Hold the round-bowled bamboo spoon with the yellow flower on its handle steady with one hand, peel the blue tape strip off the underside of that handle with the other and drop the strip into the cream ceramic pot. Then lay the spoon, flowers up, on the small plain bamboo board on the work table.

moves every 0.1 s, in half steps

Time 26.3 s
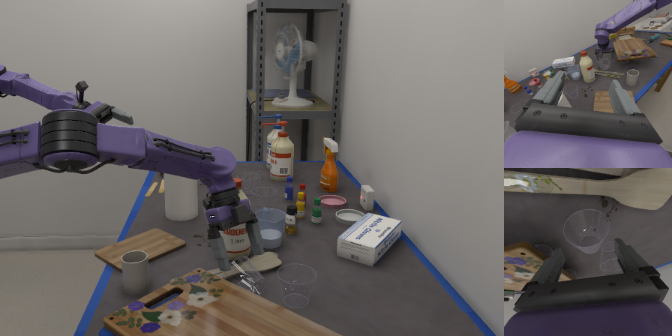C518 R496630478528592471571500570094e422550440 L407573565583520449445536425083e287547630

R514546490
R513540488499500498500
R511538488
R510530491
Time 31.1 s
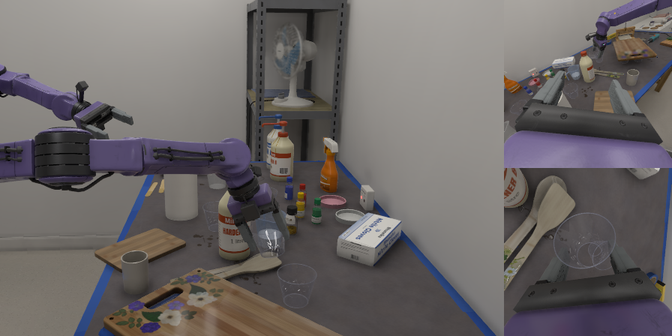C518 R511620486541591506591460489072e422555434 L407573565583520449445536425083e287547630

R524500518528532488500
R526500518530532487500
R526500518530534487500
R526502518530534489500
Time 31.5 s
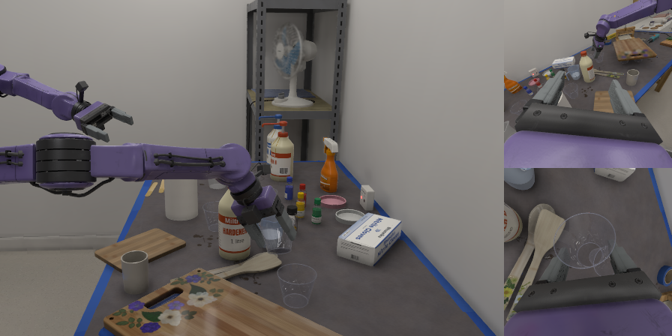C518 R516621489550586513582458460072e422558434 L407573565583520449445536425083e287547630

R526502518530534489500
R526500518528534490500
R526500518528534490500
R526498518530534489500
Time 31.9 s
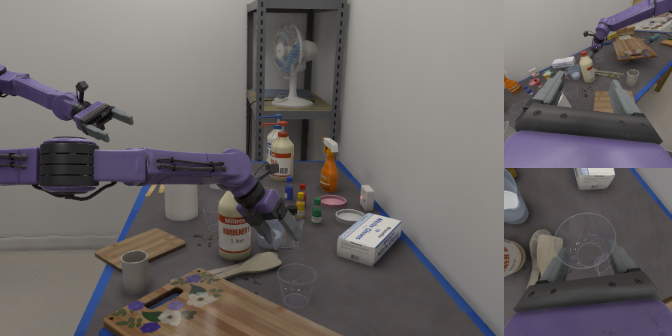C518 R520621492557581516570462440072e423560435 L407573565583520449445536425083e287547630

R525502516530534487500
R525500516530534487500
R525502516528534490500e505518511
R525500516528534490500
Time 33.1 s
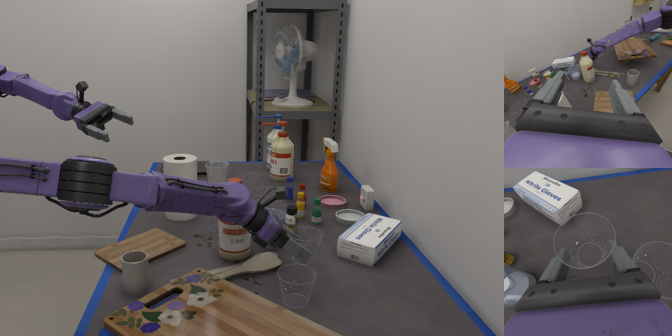C518 R532633499579560511516497401072e426571444 L407573565583520449445536425083e287547630

R501540498510510497500
R500520500
hold
hold
hold
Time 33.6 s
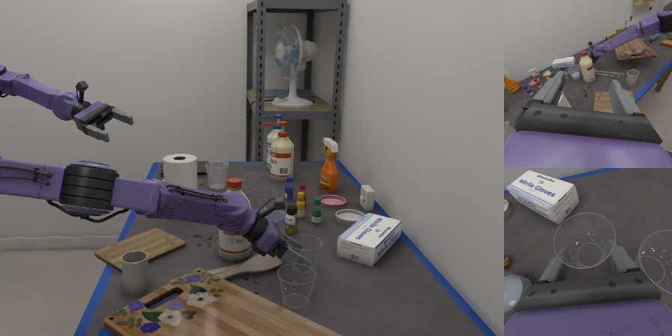C518 R532637499580559510513500401072e426574446 L407573565583520449445536425083e287547630

R500504500
R500510500
R500518500
R498522501
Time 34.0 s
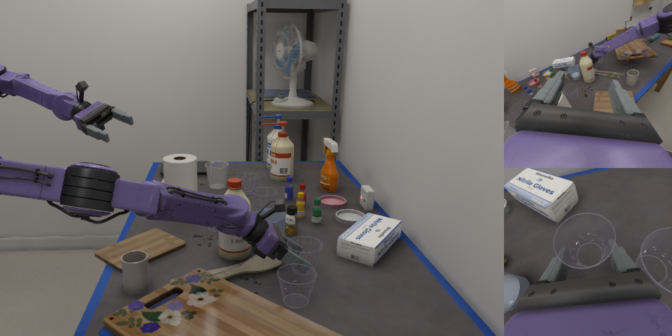C518 R532639499580559510513500401072e426575446 L407573565583520449445536425083e287547630

R498522501
R500516500
R500510500
hold
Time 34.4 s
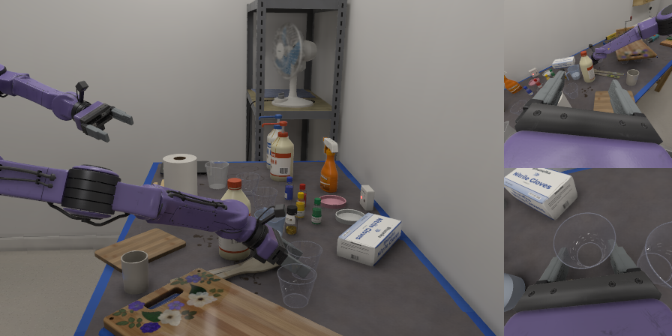C518 R532642499580559510513500401072e426576447 L407573565583520449445536425083e287547630

hold
R500502500500500500500
hold
R500502500500500500511
hold
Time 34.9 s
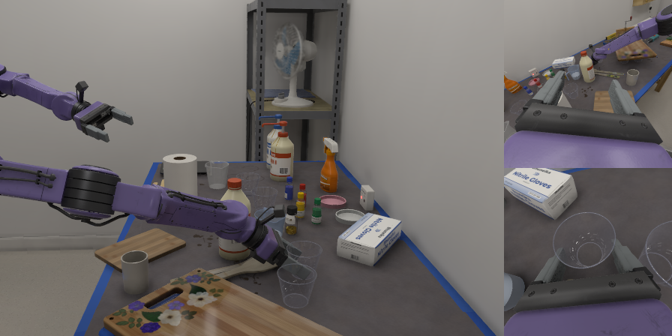C518 R532642499580559510513500401083e426576447 L407573565583520449445536425083e287547630

hold
hold
R498498499
R491492498
R482486497
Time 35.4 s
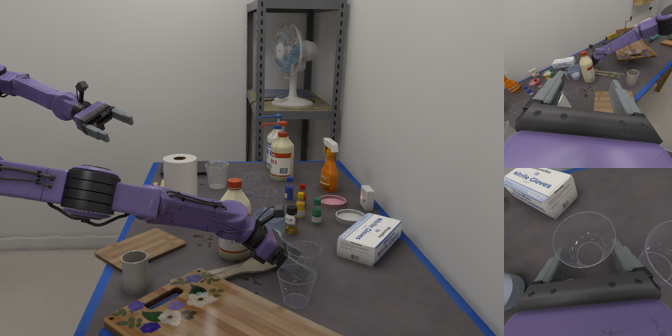C518 R532642499580559510513500401083e426576447 L407573565583520449445536425083e287547630

R470476496
R459466493
R454452492
R454442490
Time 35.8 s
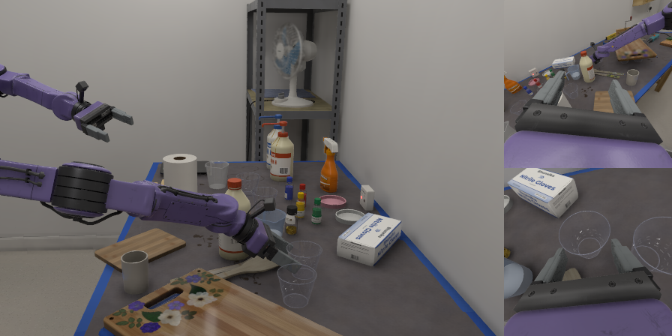C518 R525636498580559510513500401083e425572439 L407573565583520449445536425083e287547630

R445432489499494504500
R434432486496486509497
R423450485495476518500
R418478484492470523497
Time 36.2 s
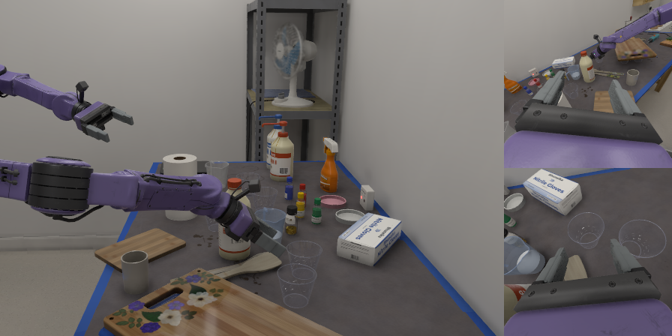C518 R514625495577562515519499402080e420566426 L407573565583520449445536425083e287548630

R418500484491466527500
R418514484491464527497
R415522485491464527500
R410526484493464525497
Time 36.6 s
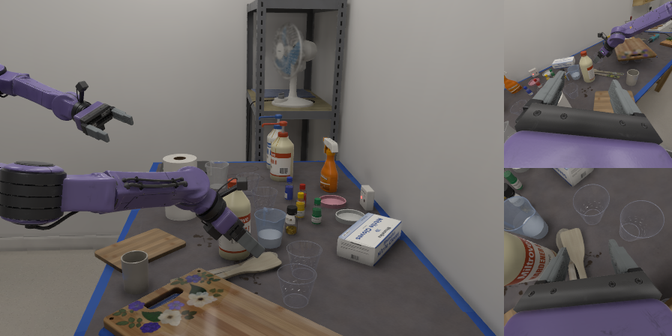C518 R500626492562575525540498408074e414565416 L407573565583520449445536425083e287548630

R411534486493472521500
R420538488496480516497
R440534492496490509500
R459526495499496504497
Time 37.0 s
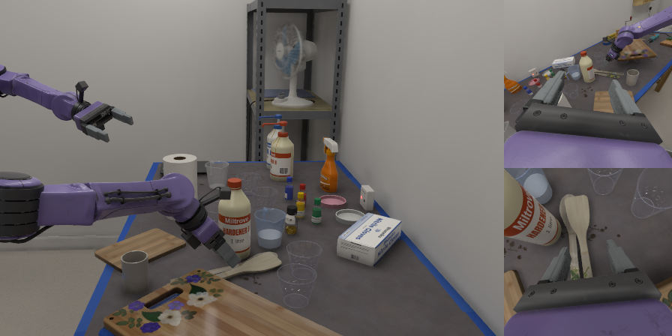C518 R485632490550581530552500414068e408568409 L407573565583520449445536425083e287548630

R479516498
R491506498501500502497
hold
R500500500500500500497
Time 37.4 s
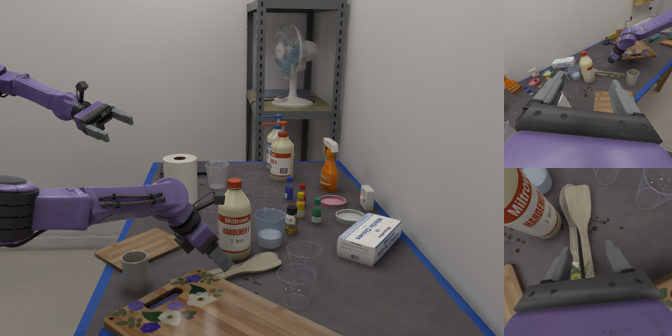C518 R483634489549581530552500415062e407568407 L407573565583520449445536425083e287547630

hold
R500500500500500500497
hold
R500498500500500500497
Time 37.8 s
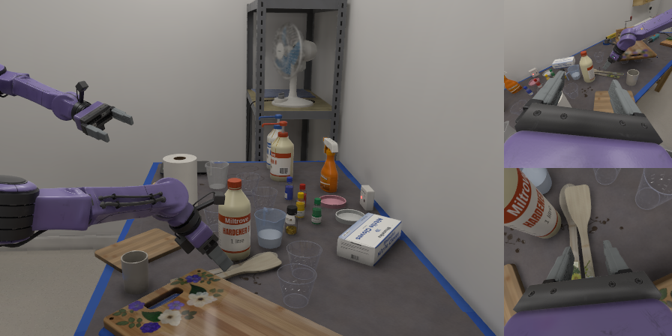C518 R483634489549581530552500415056e407568407 L407573565583520449445536425083e287547630

hold
R500500500500500500497
R500500500
R500500500500500500497
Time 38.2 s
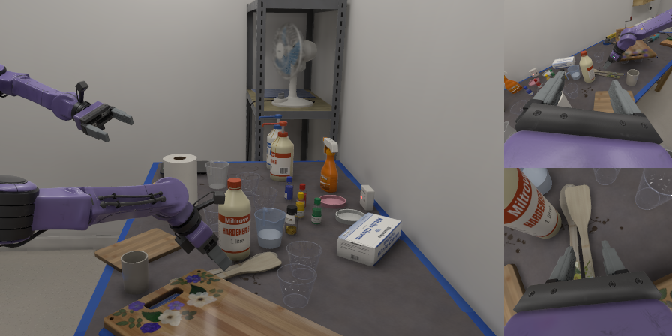C518 R483634489549581530552500415050e407568407 L407573565583520449445536425083e287547630

hold
R500500500500500500497
hold
R500500500500500500497
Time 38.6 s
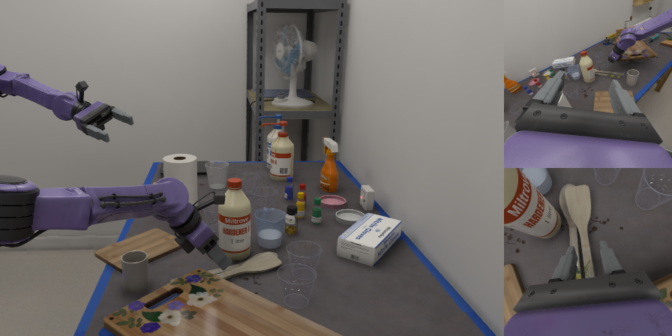C518 R483634489549581530552500415044e407568408 L407573565583520449445536425083e287547630

hold
R500500500500500500497
hold
R501502502500500500495
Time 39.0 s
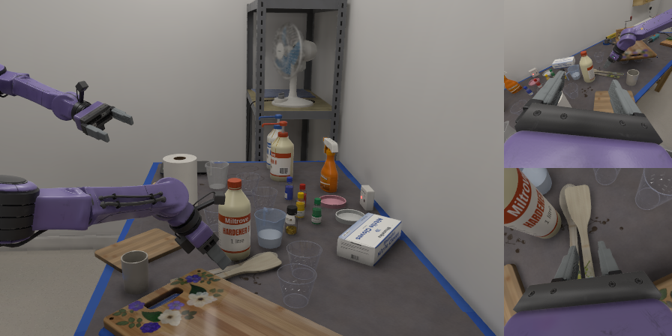C518 R483634489549581530552500415038e407568408 L407573565583520449445536425083e287547630

R505508505
R511516509
R518526513
R522532519
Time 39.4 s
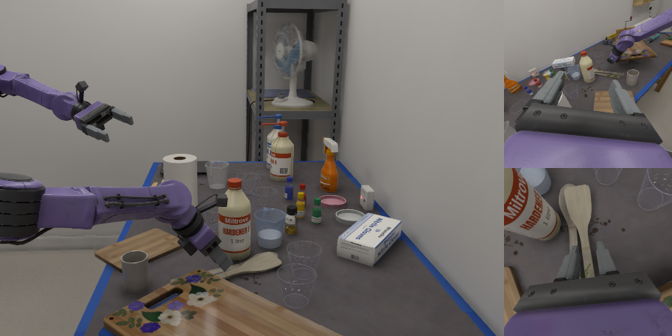C518 R485636491549581531552500415033e409568410 L407573565583520449445536425083e287547630

R521534517
R519530515
R515526510
R512518507
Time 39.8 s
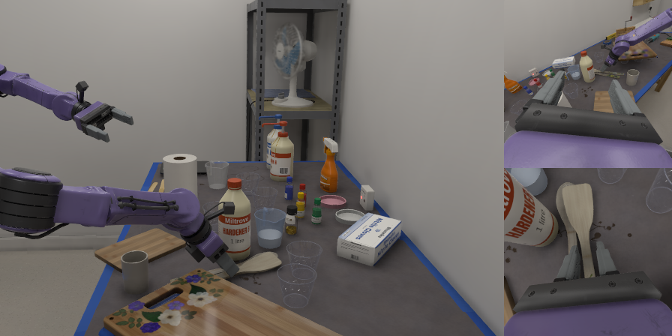C518 R488642494549582530552500415033e413567415 L407573565583520449445536425083e287547630

R507512502
R502504501
hold
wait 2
R500500500500500500493
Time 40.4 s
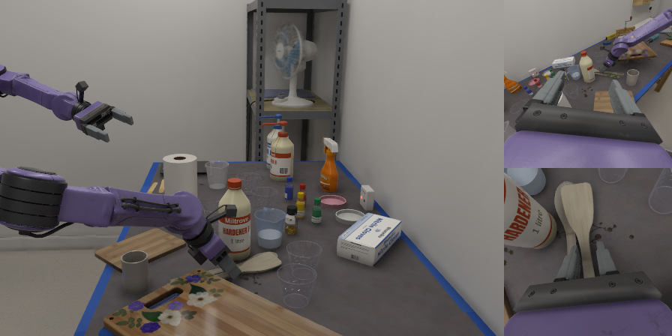C518 R489644494549581530552500415033e414567416 L407573565583520449445536425083e287547630

hold
hold
hold
R500504500
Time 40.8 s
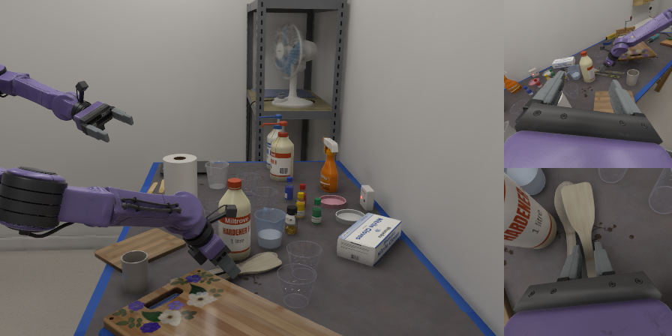C518 R489644494549581530552500415026e414567416 L407573565583520449445536425083e287547630

R500506500
R500508500
R500506500
R499506498
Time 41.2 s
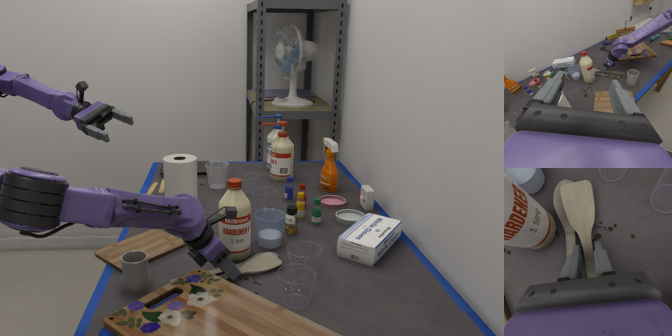C518 R489645494549581530552500415026e414568416 L407573565583520449445536425083e287547630

hold
hold
R500500500500500500474
hold
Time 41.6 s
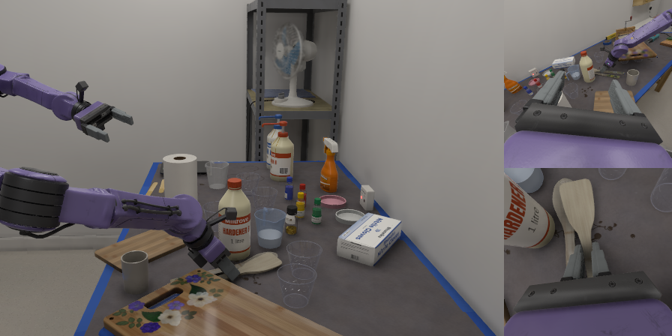C518 R489645494549581530552500415018e414568416 L407573565583520449445536425083e287547630

R500500500
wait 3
R501492498
R503482497
R505468495
R504458493
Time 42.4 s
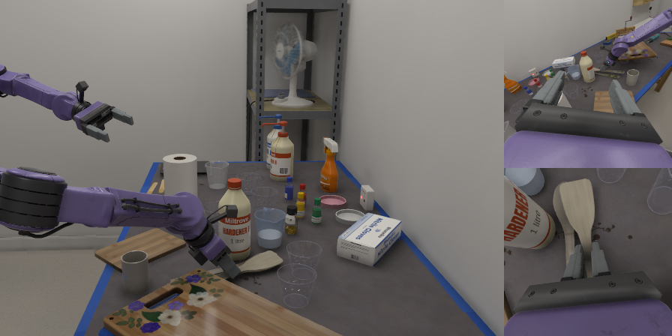C518 R490643493549582530552500415018e414567416 L407573565583520449445536425083e287547630

R504458493
R503468495
R501482498
hold
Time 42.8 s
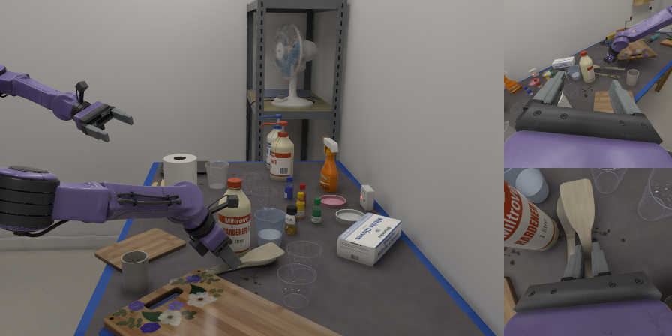C518 R490637492549581530552500415018e412566414 L407573565583520449445536425083e287547630

hold
hold
R498490499
R496478499
R494460500
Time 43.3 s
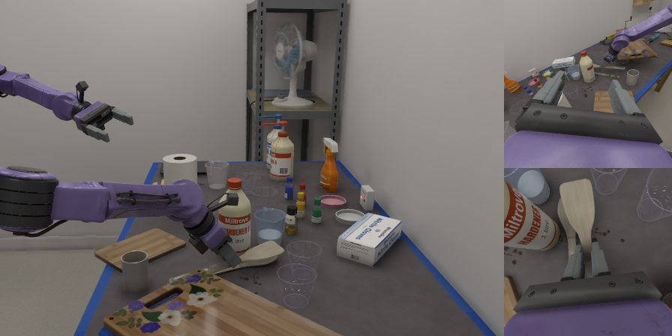C518 R490636492549581530552500415018e412566413 L407573565583520449445536425083e287547630

R492444500
R494430500500502500500
R504428501498506501500
R536444502496518499500e517484522
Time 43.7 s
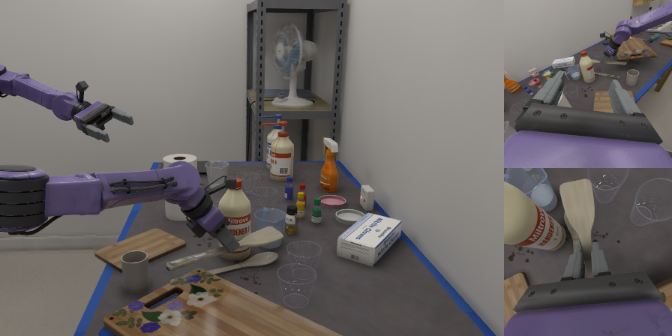C518 R489626492550581530552500414018e410565411 L407573565583520449445536425083e287547630

R568468504494528500500e538482552
R591486505494536500500
R602496506494540500500
R602498508493542498500
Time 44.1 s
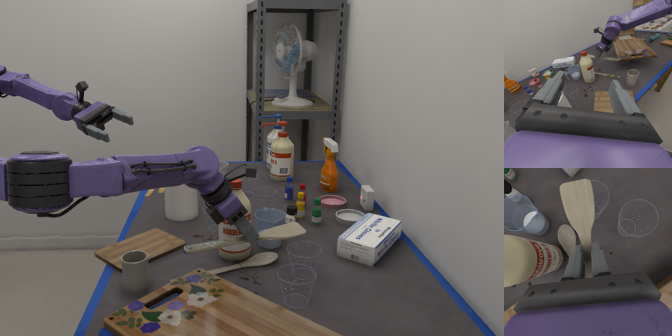C518 R503620493554583517534497406018e418561423 L407573565583520449445536425083e287548630

R598498509491542498500
R591500514491542498500
R587504519491542498500
R579506521493540496500
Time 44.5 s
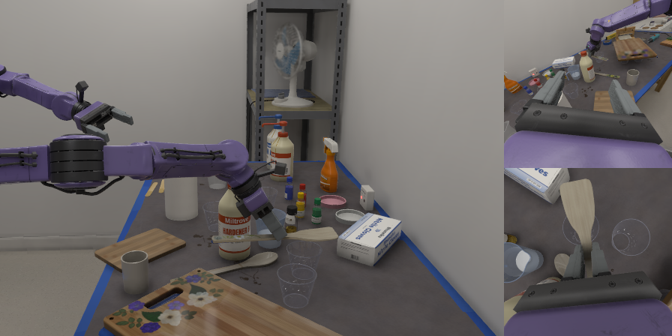C518 R520620495555583498508492401018e425560444 L407573565583520449445536425083e287548630

R571508521493536496500
R555516518495528497500
R537526514497520497500
R519532507
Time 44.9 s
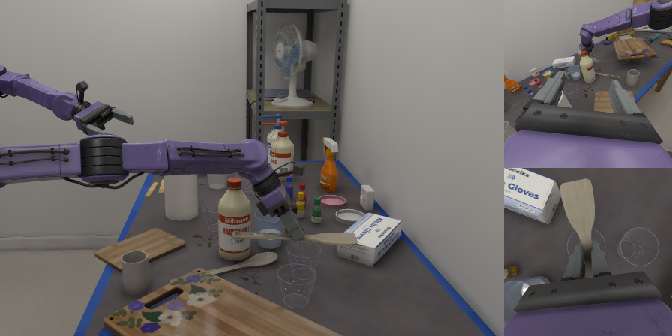C518 R530623499555582486490489401018e427567467 L407573565583520449445536425083e287548630

R509528502499506498500
R504518499
hold
R500502500
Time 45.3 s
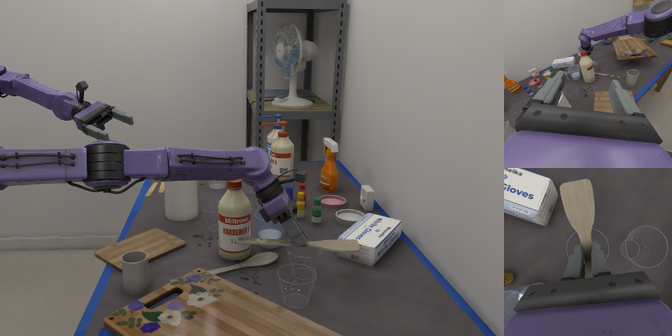C518 R531627499555582484487489401018e426571472 L407573565583520449445536425083e287548630

hold
hold
R501498496500494500500
R500498494500488500500
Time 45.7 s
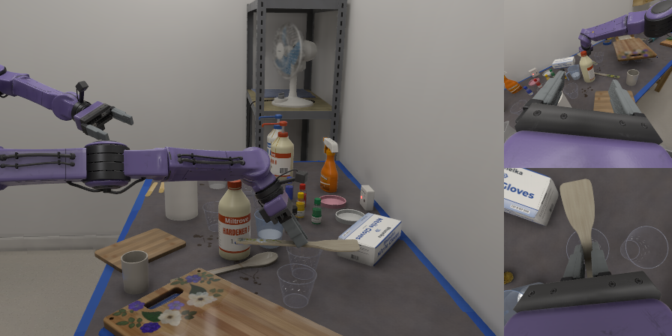C518 R531627499555582485489489401018e426571472 L407573565583520449445536425083e287548630

R499498490500480500500
R499498488500474500500
R499502488500478500500
R500508492500484500500
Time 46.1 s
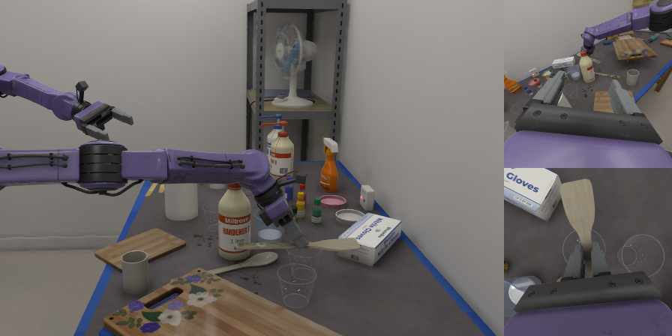C518 R531627497557582492502489401018e427568463 L407573565583520449445536425083e287548630

R501510496500492500500
R502510499
R500506500
hold
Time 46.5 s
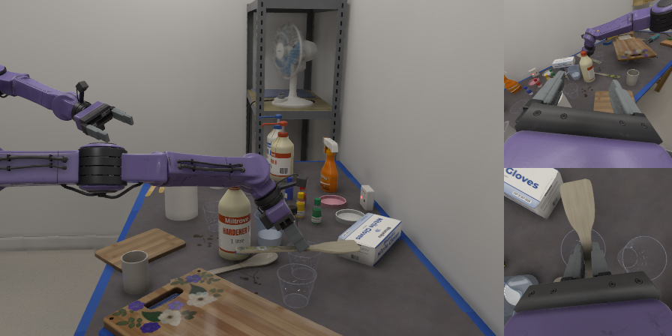C518 R532629497557582493505489401018e427569461 L407573565583520449445536425083e287548630

hold
hold
R500502500
R500504500500500500511
hold
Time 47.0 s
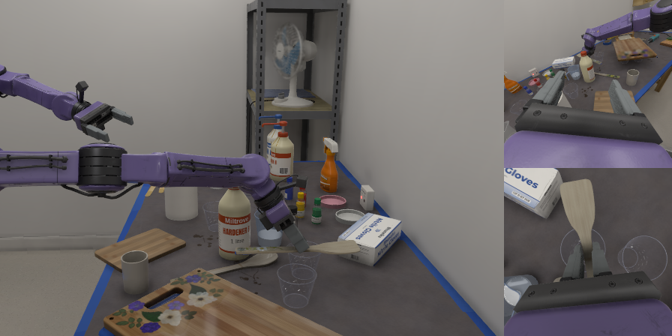C518 R531629497557582493505489401029e427569461 L407573565583520449445536425083e287548630

hold
hold
R498498501
R494492502
R489482499
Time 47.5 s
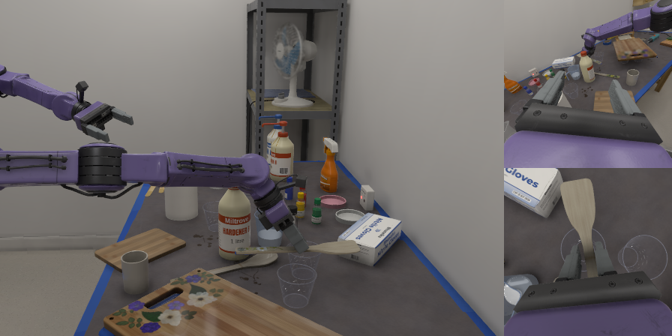C518 R531629497557582494505489401029e427569461 L407573565583520449445536425083e287548630

R479470498
R470462496500498500500
R457462496501494502500
R444464493503490503500
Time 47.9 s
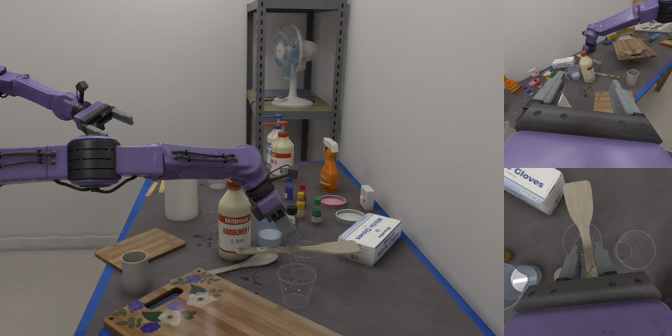C518 R525623496557582495507489401029e427563453 L407573565583520449445536425083e287548630

R426466490504486505500
R409464486504480505500
R396468486504476507500
R386474487506474507503
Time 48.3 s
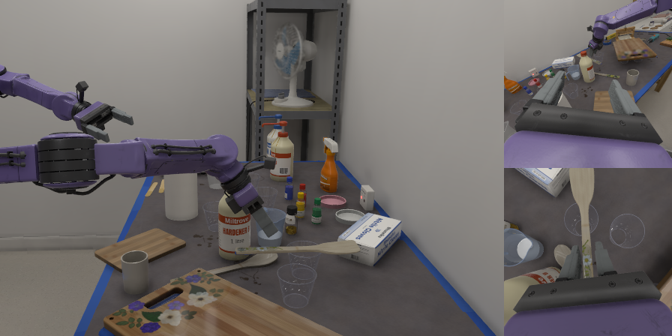C518 R509616494555584504519492402029e422558435 L407573565583520449445536425083e287548630

R382492488507474509500
R381512490507474509505
R384534494504474507500
R386550495504476507503
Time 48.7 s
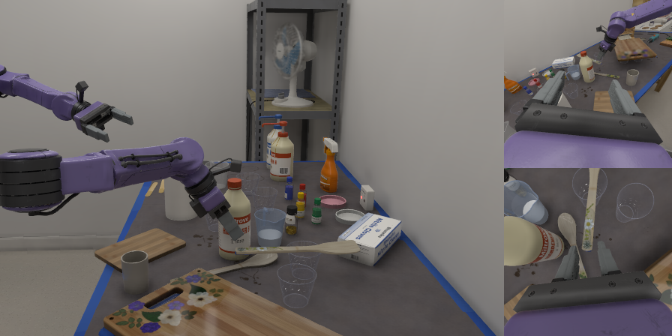C518 R489619492550585515534496406040e414560417 L407573565583520449445536425083e287548630

R395562497504478507500
R404566498504482505500
R417564501504484505500
R432556501503488503503
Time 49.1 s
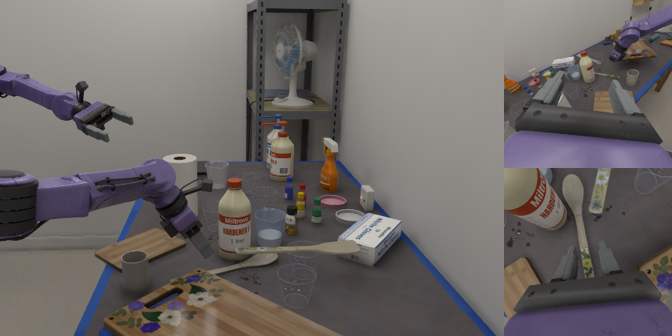C518 R472630492546586522545499411043e408566408 L407573565583520449445536425083e287548630

R452542501501490504500
R469528501
R485514500
hold
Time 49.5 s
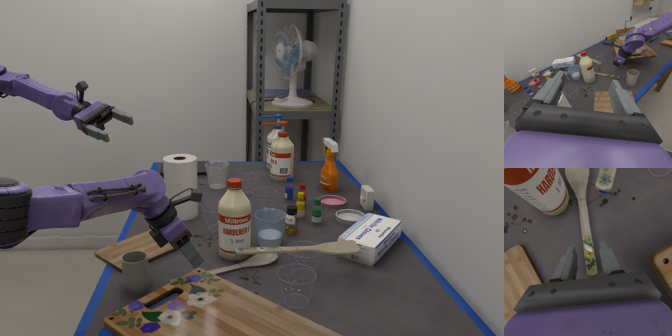C518 R467635492544586524548500412042e405568406 L407573565583520449445536425083e287548630

hold
hold
R502508501
R505516505
R513530509
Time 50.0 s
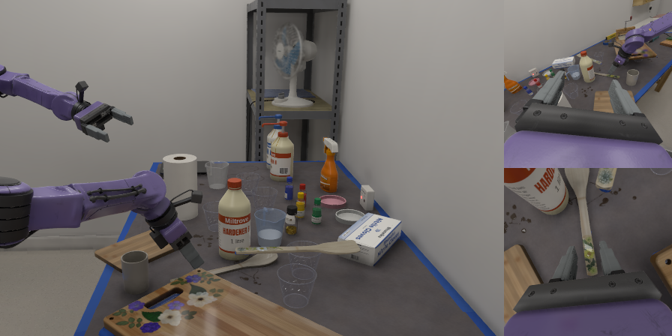C518 R467635492544587524548500412042e406568406 L407573565583520449445536425083e287548630

R516538512500502500500
R518538512
R513534511
R512528507
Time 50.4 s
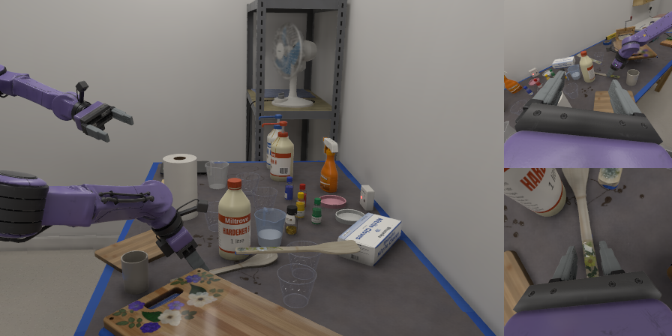C518 R470642494544587523547500412042e410567410 L407573565583520449445536425083e287548630

R510524506
R510520506
R507516504
R507510502
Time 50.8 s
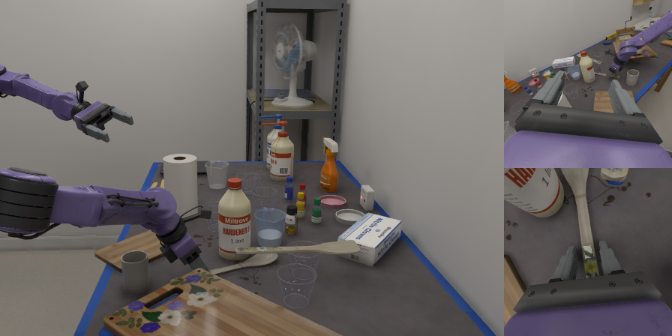C518 R472646495544587523547500412042e412567413 L407573565583520449445536425083e287548630

R504506501
R504508501
hold
R504508501500500500460
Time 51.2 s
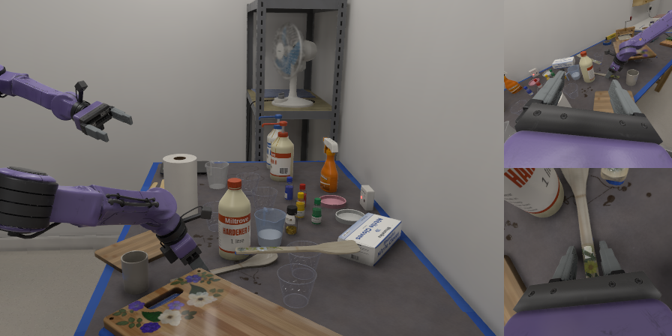C518 R472646495544587523547500412042e412567413 L407573565583520449445536425083e287548630

R504508501500500500460
R504508501500500500474
hold
hold
hold
